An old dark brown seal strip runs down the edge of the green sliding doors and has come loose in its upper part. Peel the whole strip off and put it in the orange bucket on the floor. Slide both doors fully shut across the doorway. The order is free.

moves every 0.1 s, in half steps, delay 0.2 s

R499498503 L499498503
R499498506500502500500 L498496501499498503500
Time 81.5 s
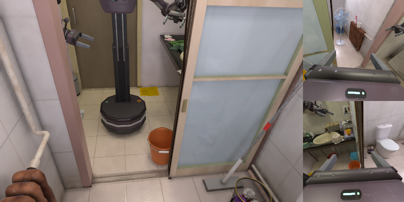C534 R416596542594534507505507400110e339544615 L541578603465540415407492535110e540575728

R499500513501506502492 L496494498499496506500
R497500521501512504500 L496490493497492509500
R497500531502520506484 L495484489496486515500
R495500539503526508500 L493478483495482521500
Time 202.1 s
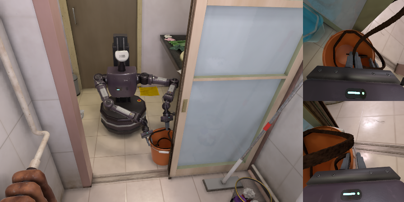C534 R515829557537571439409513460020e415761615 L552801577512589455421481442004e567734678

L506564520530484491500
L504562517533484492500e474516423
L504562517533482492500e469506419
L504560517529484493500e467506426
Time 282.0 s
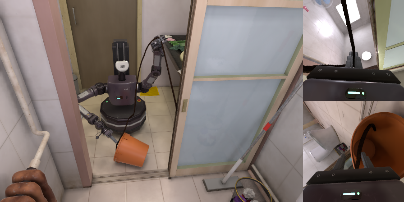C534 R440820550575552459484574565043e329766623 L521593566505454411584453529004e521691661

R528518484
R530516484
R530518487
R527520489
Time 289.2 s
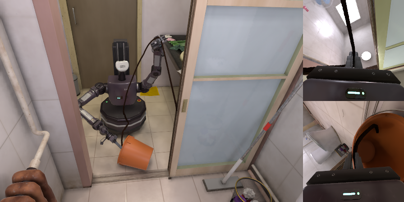C534 R451825543575550457486575564010e339771615 L521593566505454411584453529004e521691661

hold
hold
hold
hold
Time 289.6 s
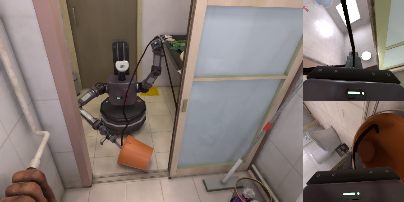C534 R451825543575550457486575564010e339771615 L521593566505454411584453529004e521691661

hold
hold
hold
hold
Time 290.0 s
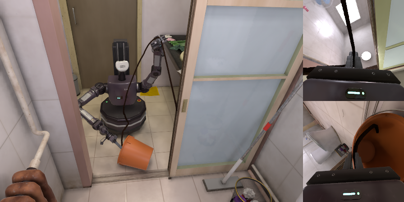C534 R451825543575550457486575564010e339771615 L521593566505454411584453529004e521691661

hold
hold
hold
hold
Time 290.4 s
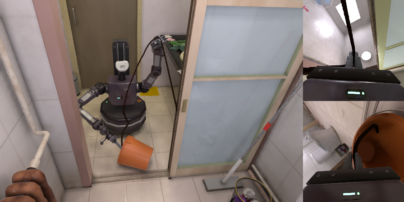C534 R451825543575550457486575564010e339771615 L521593566505454411584453529004e521691661

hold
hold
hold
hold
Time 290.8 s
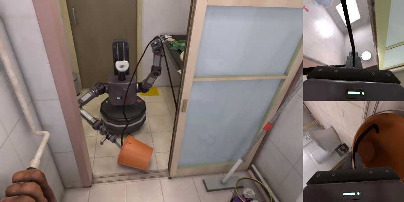C534 R451825543575550457486575564010e339771615 L521593566505454411584453529004e521691661

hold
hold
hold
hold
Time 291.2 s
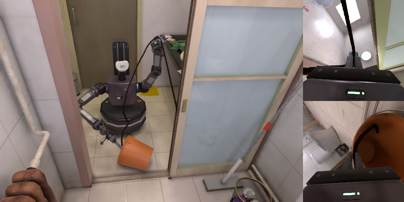C534 R451825543575550457486575564010e339771615 L521593566505454411584453529004e521691661

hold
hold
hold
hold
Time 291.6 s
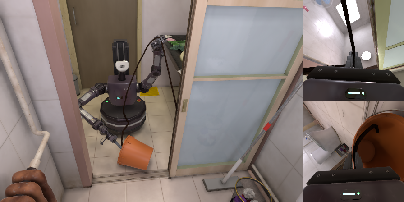C534 R451825543575550457486575564010e339771615 L521593566505454411584453529004e521691661

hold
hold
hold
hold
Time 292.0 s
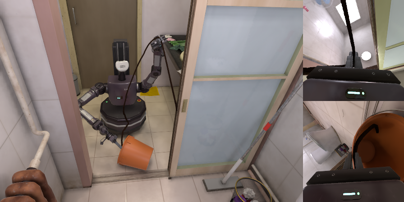C534 R451825543575550457486575564010e339771615 L521593566505454411584453529004e521691661

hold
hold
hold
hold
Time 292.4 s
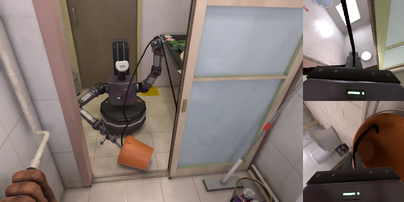C534 R451825543575550457486575564010e339771615 L521593566505454411584453529004e521691661

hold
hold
R500518510505498504510
R498516508505498504526
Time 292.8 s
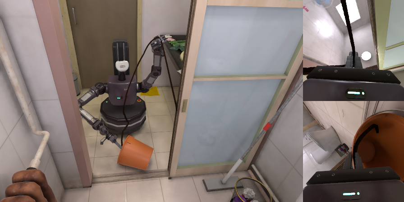C534 R451825543575550457486575564010e339771615 L521593566505454411584453529004e521691661

R500512507
R501502502506498501540
R504488495503498501527
R501486494501500502518
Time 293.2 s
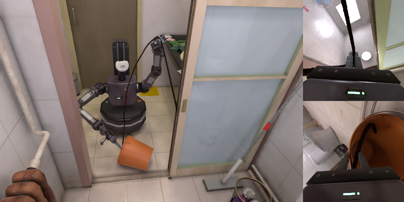C534 R451827543575552459485574566046e340771615 L521593565505454411584453529004e521691661

R499490496
hold
R502498499
R506502498
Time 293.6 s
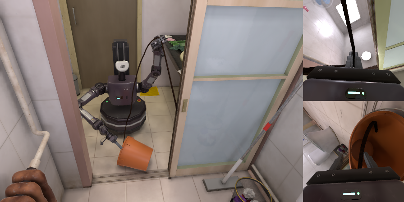C534 R451825542575553460484573567064e340770614 L521593566505454411584453529004e521691661

R513508494
R519512489
R522512490
R520512491e526502485
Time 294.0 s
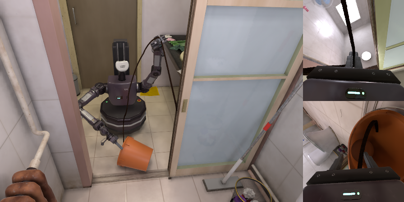C534 R454827541575553460484573567064e343771612 L521593566505454411584453529004e521691661

R516510492e523500487
R513506494e515508494
Re511506495
hold
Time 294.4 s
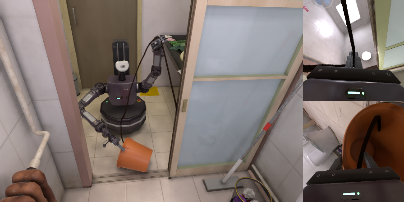C534 R458829539575553460484573567064e347772610 L521593566505454411584453529004e521691661

R500496500
R500498500
hold
hold
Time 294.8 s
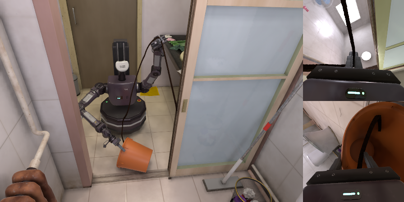C534 R458829538575553460484573567064e347772610 L521593566505454411584454529004e520691661

hold
hold
R500498500499500498492
hold
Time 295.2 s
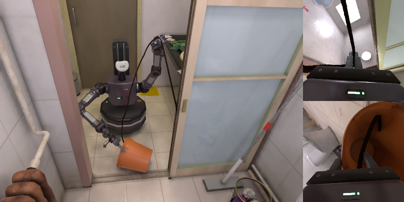C534 R458830538575553460484573567064e347772610 L521593566505454411584453529004e520691661

hold
hold
R498498501500500500492
hold
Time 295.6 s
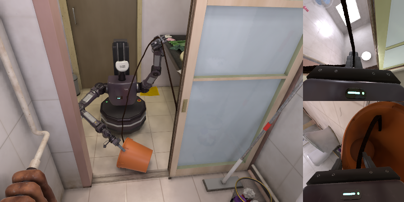C534 R458830538575552460485573566056e347772610 L521593566505454411584453529004e520691661

R501498502500500500492
hold
R498502504500500500492
hold
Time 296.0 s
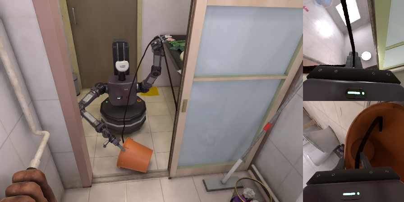C534 R458829538575552459485573566041e348772610 L521593566505454411584454529004e520691661

R498506504501500502492
hold
R499510506501500502492
hold
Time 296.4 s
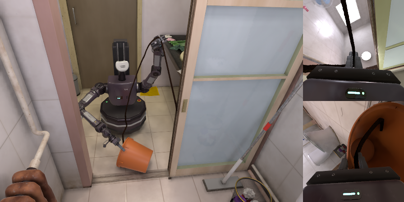C534 R458828538575552459485574566028e347771610 L521593566505454411584454529004e520691661

R500510507502500499492
hold
R499508506501498502494
hold
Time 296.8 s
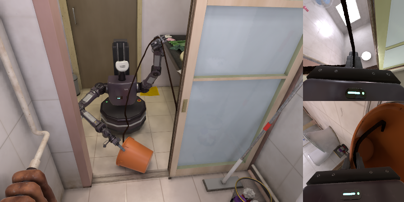C534 R458828538575552459485574566015e347772610 L521593566505454411584454529004e520691661

R501508504501500502496
hold
R501510504500500500496
hold
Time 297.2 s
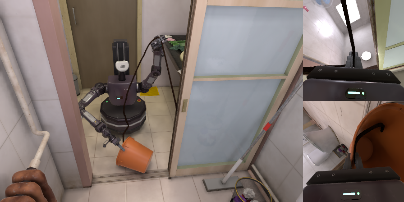C534 R458828538575553460484573566010e347771610 L521593566505454411584453529004e520691661

hold
hold
hold
hold
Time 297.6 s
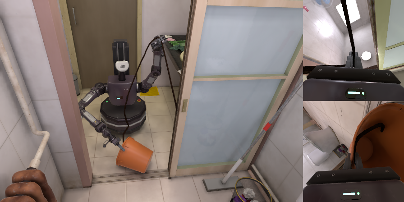C534 R458828538575553460484573566010e347771610 L521593566505454411584454529004e520691661

hold
hold
hold
hold
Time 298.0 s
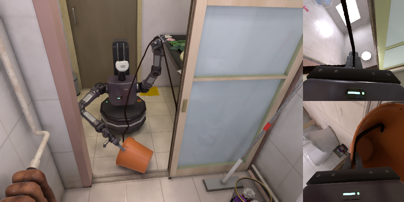C534 R458828538575553460484573566010e347771610 L521593566505454411584454529004e520691661

hold
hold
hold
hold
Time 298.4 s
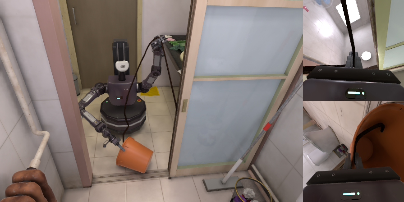C534 R458828538575553460484573566010e347771610 L521593566505454411584454529004e520691661

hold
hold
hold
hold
